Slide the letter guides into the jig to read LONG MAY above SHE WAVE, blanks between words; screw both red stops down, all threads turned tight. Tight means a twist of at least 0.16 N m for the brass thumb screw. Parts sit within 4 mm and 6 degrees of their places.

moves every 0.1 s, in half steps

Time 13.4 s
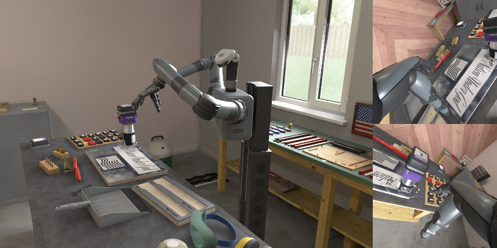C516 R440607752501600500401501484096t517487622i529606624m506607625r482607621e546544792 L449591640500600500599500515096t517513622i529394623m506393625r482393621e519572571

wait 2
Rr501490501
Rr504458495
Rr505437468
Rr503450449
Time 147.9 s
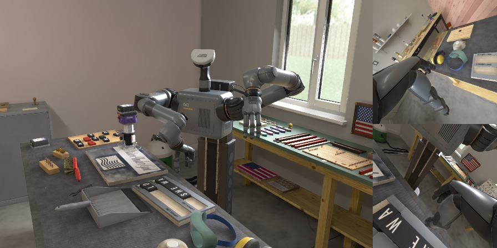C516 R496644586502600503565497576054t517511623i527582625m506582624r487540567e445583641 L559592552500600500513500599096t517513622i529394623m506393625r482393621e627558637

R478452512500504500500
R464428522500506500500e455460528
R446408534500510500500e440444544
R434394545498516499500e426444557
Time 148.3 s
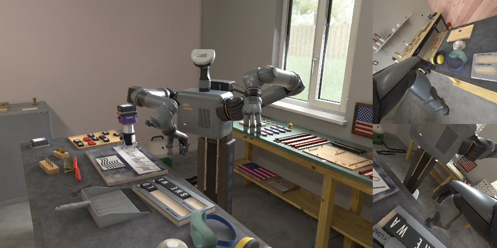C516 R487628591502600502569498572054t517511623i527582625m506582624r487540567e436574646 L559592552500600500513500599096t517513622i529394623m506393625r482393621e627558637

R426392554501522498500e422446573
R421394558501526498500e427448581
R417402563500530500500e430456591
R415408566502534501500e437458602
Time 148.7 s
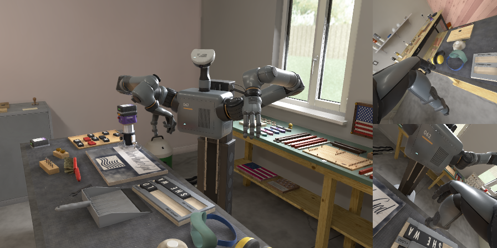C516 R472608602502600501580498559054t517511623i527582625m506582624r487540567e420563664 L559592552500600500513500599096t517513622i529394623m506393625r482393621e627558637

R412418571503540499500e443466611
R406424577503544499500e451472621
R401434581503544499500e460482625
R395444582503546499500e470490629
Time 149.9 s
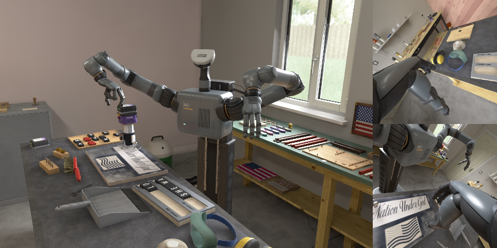C516 R403587656502600498594497465054t517511623i527582625m506582624r487540567e411563737 L559592552500600500513500599096t517513622i529394623m506393625r482393621e627558637

R401540591502530501500
R405548593502528501500
R414554594502526501500
R420560598502524501500
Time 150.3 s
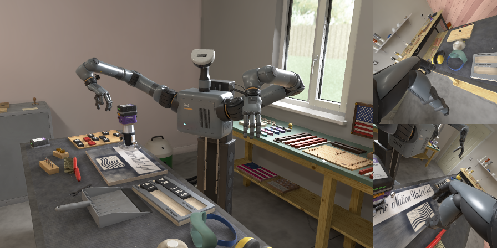C516 R386596674502600499586497448054t517511623i527582625m506582624r487540567e417566749 L559592552500600500513500599096t517513622i529394623m506393625r482393621e627558637

R428564601502522501500
R437568602502522501500e524514535
R447572604500522500500e527514535
R457574608500520500500
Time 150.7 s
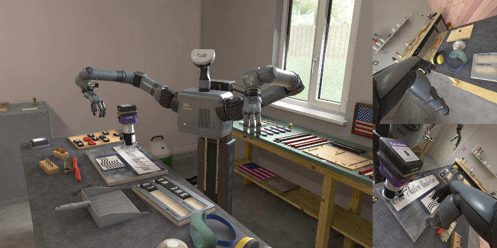C516 R370613699502600498574497433054t517511623i527582625m506582624r487540567e422568757 L559592552500600500513500599096t517513622i529394623m506393625r482393621e627558637

R467574615502520501500
R476574616502522501500
R485580617502522501500
R492588617502522501500
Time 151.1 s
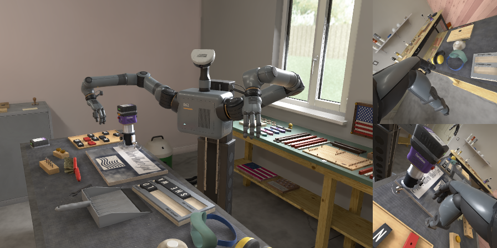C516 R366628721502600498564497424054t517511623i527582625m506582624r487540567e429569763 L559592552500600500513500599096t517513622i529394623m506393625r482393621e627558637

R498600614502522501500
R504608606502522501500
R506602585500518500500
R505588561500512500500
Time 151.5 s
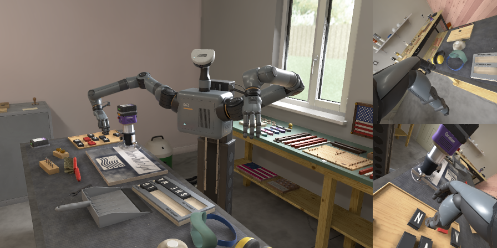C516 R366652745502600498551497414054t517511623i527582625m506582624r487540567e430571764 L559591552500600500513500599096t517513622i529394623m506393625r482393621e627558637

R504562534501506503500
R502536516
R501514506502502501500
hold
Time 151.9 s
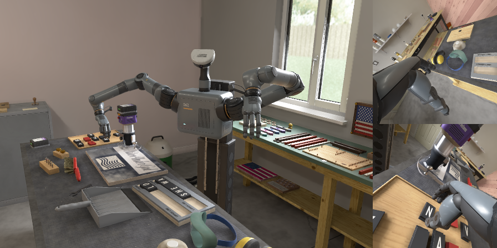C516 R367659748501600499549498413054t517511623i527582625m506582624r487540567e428572763 L559592552500600500513500599096t517513622i529394623m506393625r482393621e627558637

hold
hold
hold
R499508497
R501514496
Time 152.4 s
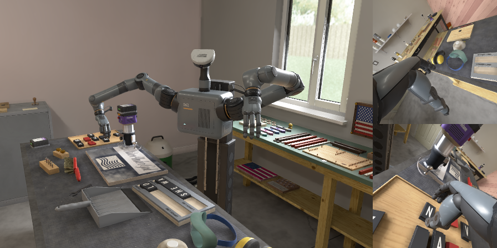C516 R367660748501600499549498413054t517511623i527582625m506582624r487540567e428572763 L559592552500600500513500599096t517513622i529394623m506393625r482393621e627558637

R499518497
R498518499
R500518500
R500516500
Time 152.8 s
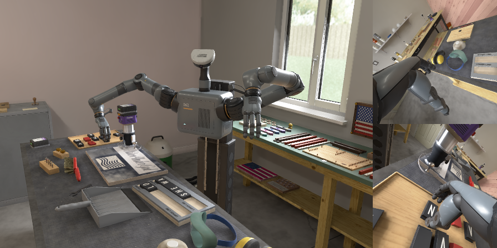C516 R367664748501600499549498413054t517511623i527582625m506582624r487540567e426573761 L559592552500600500513500599096t517513622i529394623m506393625r482393621e627558637

hold
hold
hold
Rt500505500i499494500m500495500
Ri499490500m500490500
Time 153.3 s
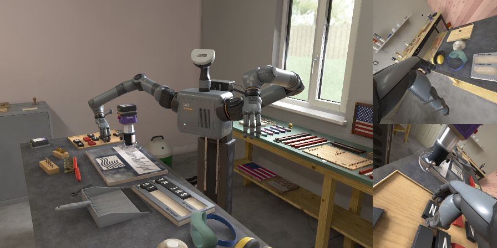C516 R367665748501600499549498413052t517512623i527581625m506581624r487540567e425573761 L559592552500600500513500599096t517513622i529394623m506393625r482393621e627558637

Rt500505500i500495500m500495500
Rt500499500m500495500
Rt500505500i500498500m500499500
Rt501510499i500495499m500497499r500500497
Rt501515498i500494499m500496498
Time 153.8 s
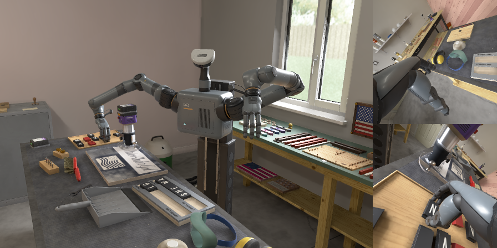C516 R367665748501600499549498413044t517515624i526575625m506575625r487541566e425573761 L559592552500600500513500599096t517513622i529394623m506393625r482393621e627558637

Rm500495498r500500497
R500494500t501514498i499492499m500493499r500500497
R500484500m500493499r500500497
R501462498r500500497
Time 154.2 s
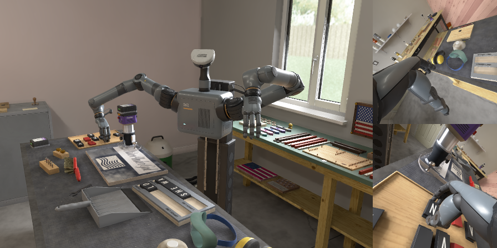C516 R367663748501600499549498413042t517516623i526575625m506575625r487541562e426573762 L558592552500600500513500599096t517513622i529394623m506393625r482393621e627558637

R500430493498498499500
R498418474498488499500r500501497
R497426447500474500500
R494448415502462501500
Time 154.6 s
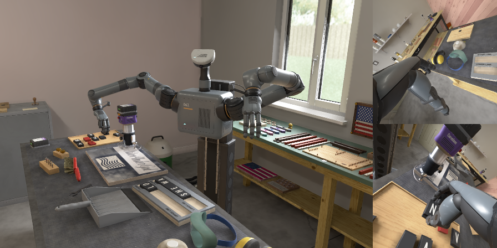C516 R366648742501600498557498418042t517516623i526575625m506575625r487541558e430570764 L559591552500600500513500599096t517513622i529394623m506393625r482393621e627558637

R495470389502454501500r500501498
R501484376501450498500
R512490374501450498500
R524488374500454500500
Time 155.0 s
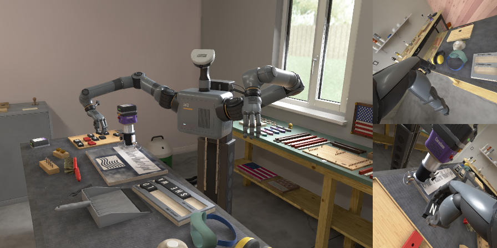C516 R367643717502600500582499443042t517516623i526575625m506575625r486542556e422570756 L558592552500600500513500599096t517513622i529394623m506393625r482393621e627558637

R534484381499460502500
R544476383499466502500
R551472387499472502500
R559468393499478502500
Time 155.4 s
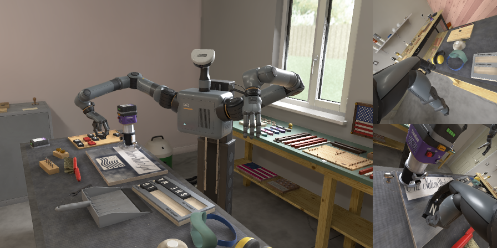C516 R376639692500600500594500466042t517516623i526575625m506575625r486542556e416569750 L559592552500600500513500599096t517513622i529394623m506393625r482393621e627558637

R566464400500482500500
R575458406500486500500
R580454412500490500500
R584454417499492502500
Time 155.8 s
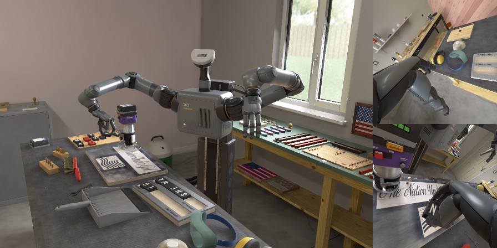C516 R391630671499600501597501477042t517516623i526575625m506575625r486542556e413568745 L559592552500600500513500599096t517513622i529394623m506393625r482393621e627558637

R586452421499494502500
R588452422
R591454424500496500500
R591458424500496500500e485480454
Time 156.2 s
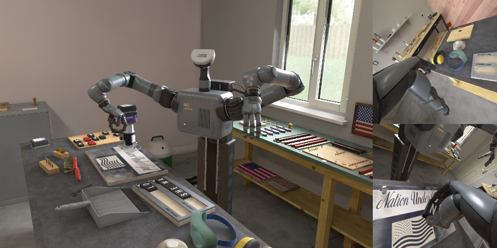C516 R411620655498600501598502481042t517516623i526575625m506575625r486542556e410566739 L559592552500600500513500599096t517513622i529394623m506393625r482393621e627558637

R591460424500494500500
R592464419497490501500
R590478416499486502500
R584492409499480502500
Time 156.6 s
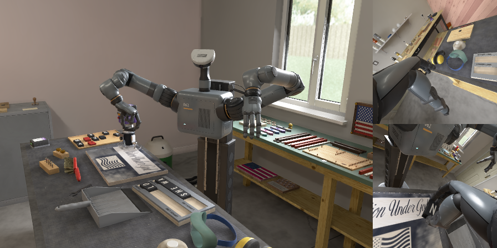C516 R430613638496600501599504488042t517516623i526575625m506575625r486542556e407561724 L559591552500600500513500599096t517513622i529394623m506393625r482393621e627558637

R575508401498472499500
R563528395498464499500e501492361
R549548393499458502500e512504352
R536566395499452502500e522524351
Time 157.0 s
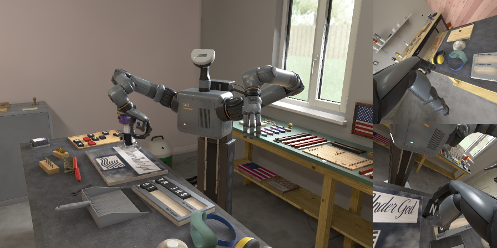C516 R444618616495600500599504513042t517516623i526575625m506575625r486542556e407559694 L559591552500600500513500599096t517513622i529394623m506393625r482393621e627558637

R524582398497450501500e532544358
R513600405497452501500e541560369
R504618414497454501500e549572379
R502622429497460501500e550578399
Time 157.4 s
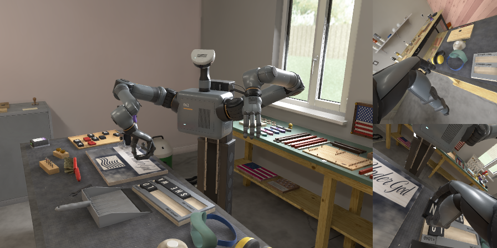C516 R449638596496600498588504547042t517516623i526575625m506575625r486542556e416571665 L559592552500600500513500599096t517513622i529394623m506393625r482393621e627558637

R499612447497468501500e547572426
R496588466499478502500e539558449
R494558484499488502500e523536472
R495530497
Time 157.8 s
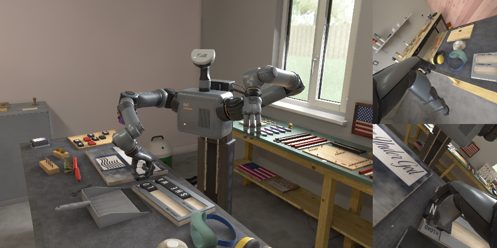C516 R449657587496600498579504561042t517516623i526575625m506575625r486542556e424583653 L559592552500600500513500599096t517513622i529394623m506393625r482393621e627558637

R494512501
R497502501
hold
hold
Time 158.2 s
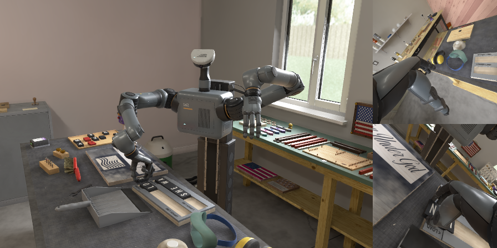C516 R448659587496600497579505561042t517516623i526575625m506575625r486542556e424584653 L559592552500600500513500599096t517513622i529394623m506393625r482393621e627558637

hold
hold
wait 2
R502506497
R505512496
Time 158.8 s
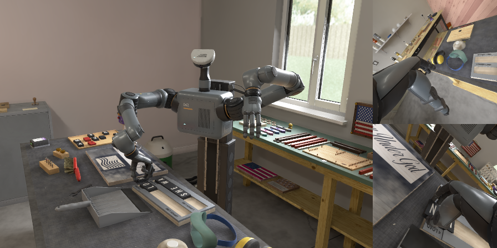C516 R448659587496600497579505561042t517516623i526575625m506575625r486542556e424584653 L559592552500600500513500599096t517513622i529394623m506393625r482393621e627558637

R505512496
R503506495499500502500
R506502499
R509500501500500500500
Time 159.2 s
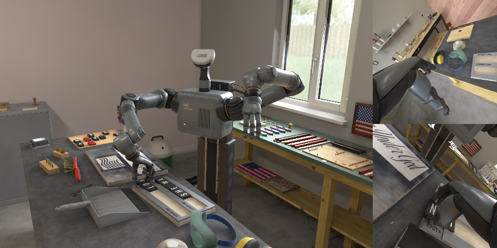C516 R450661586495600497579506561042t517516623i526575625m506575625r486542556e425585652 L559592552500600500513500599096t517513622i529394623m506393625r482393621e627558637

R508502498506500492500
R504504493509500487500
R507504486507500490500
R511502481
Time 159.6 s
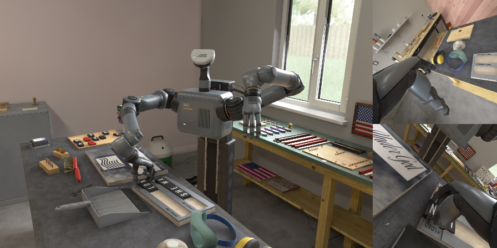C516 R451661585502600501579498561042t517516623i526574625m506575625r486542556e429589649 L558592552500600500513500599096t517513622i529394623m506393625r482393621e627558637

R512500482
R514498483
R514498483
R512500482
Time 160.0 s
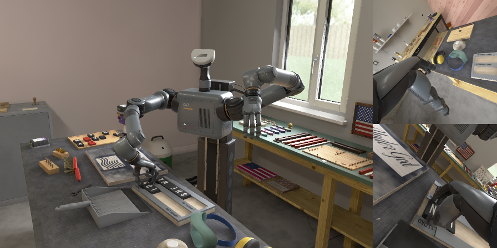C516 R454661581502600501579498561042t517516623i526574625m506575625r486542556e434591646 L559592552500600500513500599096t517513622i529394623m506393625r482393621e627558637

R508502488
R503502495
hold
R500500500
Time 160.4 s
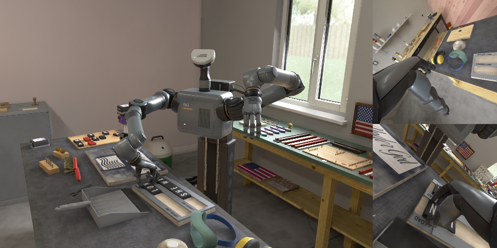C516 R455661579502600501579498561042t517516623i526574625m506575625r486542556e437592644 L559592552500600500513500599096t517513622i529394623m506393625r482393621e627558637

hold
hold
Rt501511499i500495499m500495499
Rt500504500i500498500m500498500
Rt500499500i500501500m500501500
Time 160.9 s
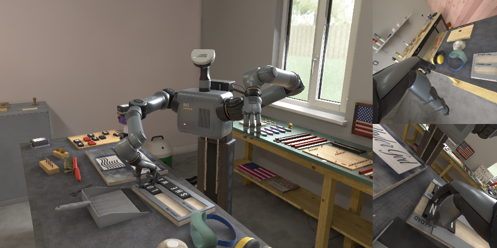C516 R455661579502600501579498561043t517515624i526575625m506575625r486542556e437592644 L559592552500600500513500599096t517513622i529394623m506393625r482393621e627558637

Rt500499500i500501500m500501500
Rt500498500i500502500m500502500
Rt500498500i500502500m500502500
Rt500495500i501506500m500506500r500499502
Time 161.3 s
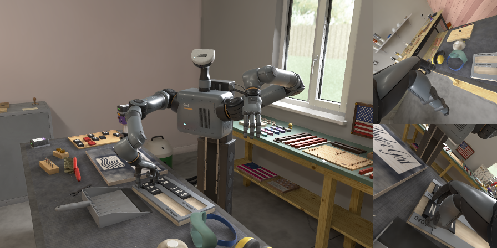C516 R455661579502600501579498561048t517513624i526578625m506578625r486542556e437592644 L559592552500600500513500599096t517513622i529394623m506393625r482393621e627558637

Rr500499505
Rt500498500r500499505
Rt500501500i500501500r500499506
R500498500r500499505
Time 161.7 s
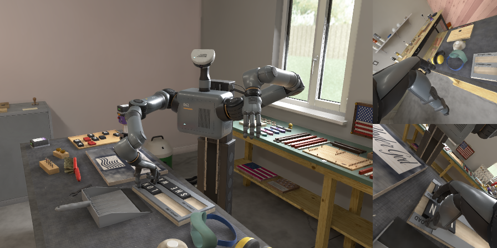C516 R455662579502600501579498561056t517510624i527582625m506582625r487541563e437592644 L559592552500600500513500599096t517513622i529394623m506393625r482393621e627558637

R500490500t500502500r500499504
R500484500
R500488500r500500501
hold
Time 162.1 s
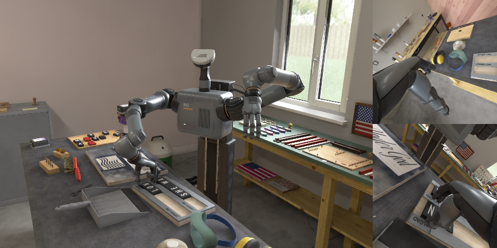C516 R455659579502600501579498561054t517511624i527582625m506582625r487540566e436591645 L559592552500600500513500599096t517513622i529394623m506393625r482393621e627558637

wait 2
R500496500e504492498 L500496500
R499486502e503482499 L500488500
R499474502e501470498 L500476500
R501464503e501464498 L501464503e499474497
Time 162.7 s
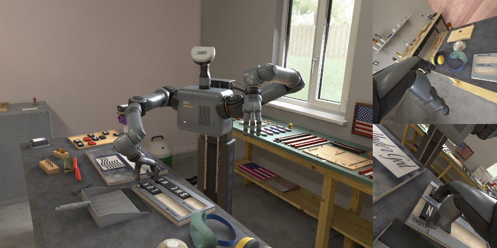C516 R455656579502600501579498561054t517511624i527582625m506582625r487540566e437587644 L559589552500600500513500599096t517513622i529394623m506393625r482393621e627554637

R500452500e500458500 L499452502e499466497
R500444500e500452500 L500444500e499456497
R499454502e500456500 L500452500e498458499
R500462500e501462498 L500460500e500460500
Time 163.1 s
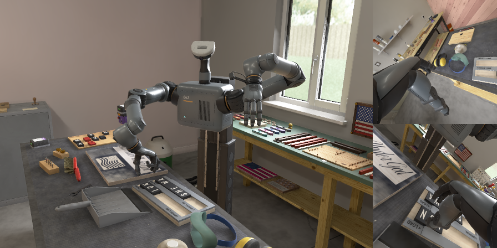C516 R455646579502600501579498561054t517511624i527582625m506582625r487540566e436577645 L559578552500600500513500599096t517513622i529394623m506393625r482393621e627546636

R500460500e501460498 L500460500e500460500
R500460500e500460500 L500460500e500460500
R500460500e500462500 L500460500e500460500
R502462501e501464498 L499462502e500460500
